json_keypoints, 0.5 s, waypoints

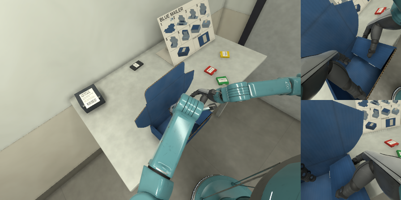R 511 -106 56, 22 63 -74, 76 -59 -27, 96, tips 17 -8 123, 21 103 125, 4 107 125. L 473 14 95, -28 0 -96, -93 27 27, 96, tips 15 12 123, 21 -105 124, 4 -107 125. Base. Camera 319 256 675, 48 -32 -82, -66 -75 -10
{"right": {"points": [484.0, -181.1, 145.7, 466.6, -71.4, 72.0, 554.9, -139.8, 40.6], "thumb": [17.1, -8.1, 123.1], "index": [20.6, 102.7, 125.2], "middle": [3.9, 106.6, 124.9]}, "left": {"points": [506.2, 13.3, 210.3, 419.1, 29.2, 110.7, 526.4, -1.8, 79.4], "thumb": [15.2, 12.1, 123.0], "index": [21.1, -105.5, 124.3], "middle": [4.1, -107.1, 125.2]}, "base": [0.0, 0.0, 0.000]}

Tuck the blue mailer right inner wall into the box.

{"right": {"points": [483.6, -181.3, 144.8, 466.1, -71.7, 71.0, 554.5, -140.1, 39.8], "thumb": [13.6, -7.6, 123.2], "index": [21.4, 106.3, 124.3], "middle": [3.9, 106.7, 125.6]}, "left": {"points": [502.0, -26.7, 220.8, 428.2, -7.8, 111.4, 532.0, -56.8, 94.4], "thumb": [15.3, 12.3, 123.3], "index": [21.1, -105.7, 124.3], "middle": [4.4, -107.0, 125.3]}, "base": [-0.1, 0.0, 0.000]}
